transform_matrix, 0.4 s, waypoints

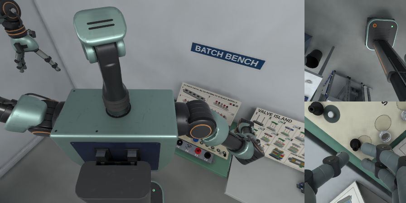R 295 -635 850, 0 0 -100, 96 29 0, 15, tips 0 -16 145, 12 15 146, -12 15 146. L 339 391 1446, 0 0 -100, 0 -100 0, 126, tips 0 75 145, 12 -74 147, -12 -74 147. Base. Camera -235 -92 1882, 66 0 -75, 0 -100 1
right matrix: -0.294 0.956 0.004 0.295 0.956 0.293 0.003 -0.635 0.002 0.004 -1.000 0.850; gripper: 0.015; thumb: 0.000 -0.016 0.145; index: 0.012 0.015 0.146; middle: -0.012 0.015 0.146
left matrix: 1.000 0.000 -0.002 0.339 0.000 -1.000 -0.001 0.391 -0.002 0.001 -1.000 1.446; gripper: 0.126; thumb: 0.000 0.075 0.145; index: 0.012 -0.074 0.147; middle: -0.012 -0.074 0.147
base: 0.000 0.000 0.000

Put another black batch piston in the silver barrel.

right matrix: -0.294 0.956 0.004 0.295 0.956 0.294 0.002 -0.635 0.001 0.004 -1.000 0.832; thumb: 0.000 -0.017 0.146; index: 0.012 0.016 0.147
left matrix: 1.000 0.000 -0.001 0.339 0.000 -1.000 -0.001 0.391 -0.001 0.001 -1.000 1.446
